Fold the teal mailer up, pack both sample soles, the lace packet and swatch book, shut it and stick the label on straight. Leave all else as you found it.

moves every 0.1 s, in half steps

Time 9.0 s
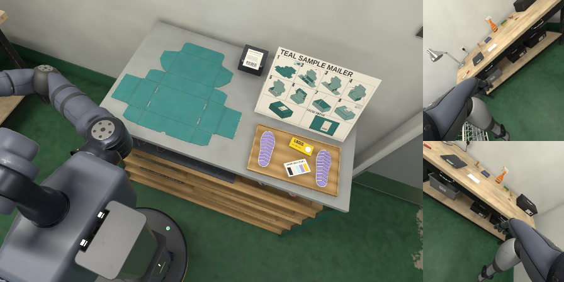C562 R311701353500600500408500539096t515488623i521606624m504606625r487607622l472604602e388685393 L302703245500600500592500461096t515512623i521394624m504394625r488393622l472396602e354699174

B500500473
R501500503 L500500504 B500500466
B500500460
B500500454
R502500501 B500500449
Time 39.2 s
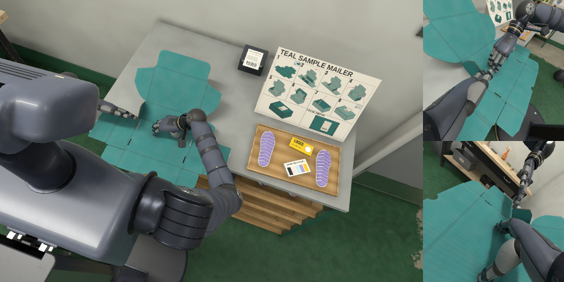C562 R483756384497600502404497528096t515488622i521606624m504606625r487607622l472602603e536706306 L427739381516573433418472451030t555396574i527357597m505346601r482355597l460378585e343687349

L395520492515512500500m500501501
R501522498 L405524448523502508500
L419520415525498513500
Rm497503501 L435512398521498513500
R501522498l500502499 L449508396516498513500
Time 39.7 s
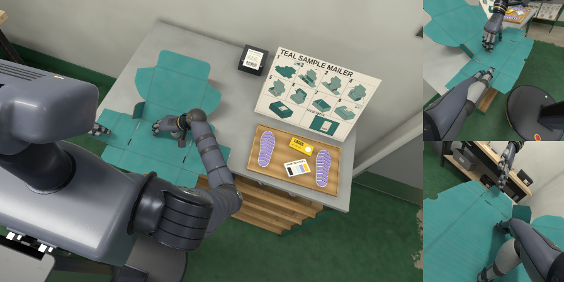C562 R483756384497600502404497528096t515488623i521606624m504606625r487607622l472603603e536706306 L403744362508586450419476446029t555396574i527357597m505347602r482355597l460378585e322665336

L458508399513498510500
L464514406512496507500
L477526412509496504500
Rt502504500 L490536417508498501500e492510468
L496544422508498501500e489542434
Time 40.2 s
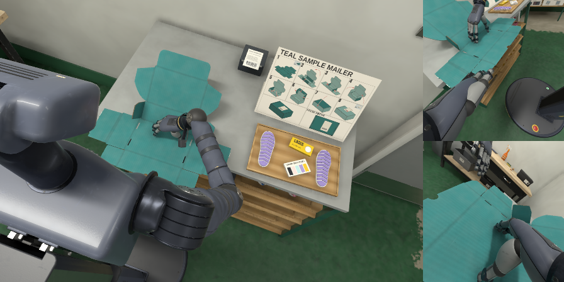C562 R483756384497600502404497528096t515489622i521606624m504607625r487607622l472604602e537706306 L397751337505591459422478441029t555396574i527357597m505347602r482355597l460378585e317647335

L517554435507494503500e497578405
Rt502503501 L545562450507492503500e515612384
Rt502504501 L579566453507488505500e542636372
L599562451505486504500e567636370
L609546458504488500500e583616381
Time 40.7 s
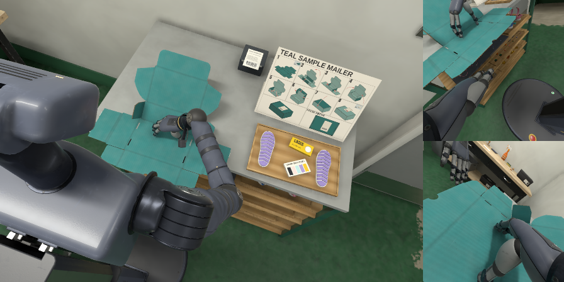C562 R483756384498600502404497528096t515488622i521606624m504607625r487607622l472604602e537706306 L415767322506594465429479433029t555396574i527357597m505347602r482355597l460378585e325677304

L609532464505490498500e590592397
L612524478507488494500e595576415
L615518490508488491500
Rt501504501 L621512502510488487500
L612508507509490484500
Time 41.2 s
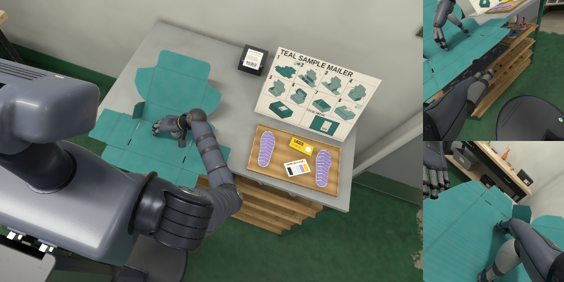C562 R483756384498600502404497528096t515489622i521606624m504607625r487607622l472604602e537706306 L448772318517595474436490424029t555396574i527357597m505347602r482355597l460378585e352698282

Rm497501500 L569504508505494489500
hold
L498500504
Rm497501501
hold
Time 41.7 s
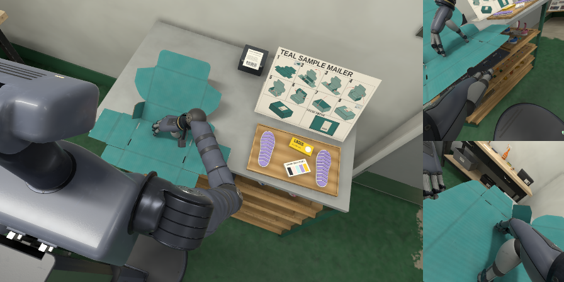C562 R483756384498600502404498528096t515488622i521606624m504607625r487607622l472604602e536706307 L453773318520595475437493423029t555396574i527357597m505347602r482355597l460378585e359701279

hold
L500502504
Rm497501502 L499502506
hold
hold
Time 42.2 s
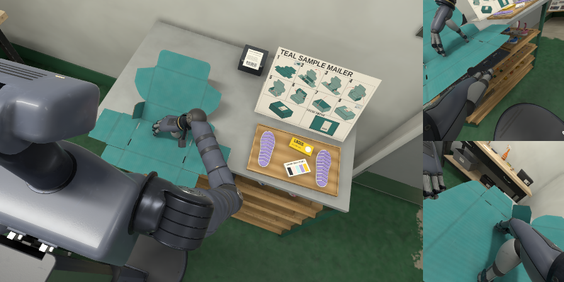C562 R483756384498600502404497528096t515489622i521606624m504607625r487607622l472604602e537706306 L453773318520595475437493423029t555396574i527357597m505347602r482355597l460378585e359701279

Rm497501501
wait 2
Le503498493
Rm498500501 Le520494467
L499500502500500500500e536488446
Le546486439
